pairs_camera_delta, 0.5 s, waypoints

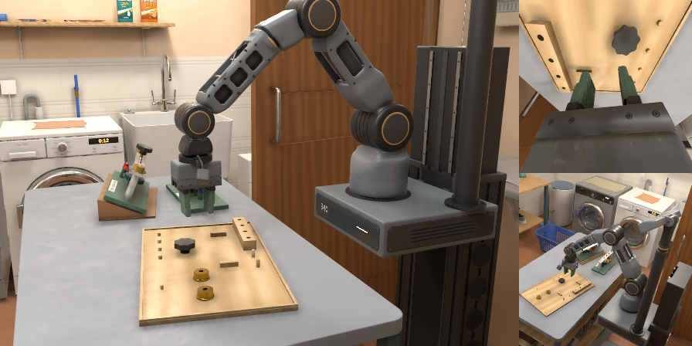R -133 74 1138, 0 97 25, -91 11 -41, 40. Base. Camera 439, 0 -97 -24

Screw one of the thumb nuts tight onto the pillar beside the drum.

position x=+21 y=+71 z=-142 rotation rx=-0.5 ry=-1.2 rz=-0.1 | base forward=+0 left=+0 turn_left=+0.0
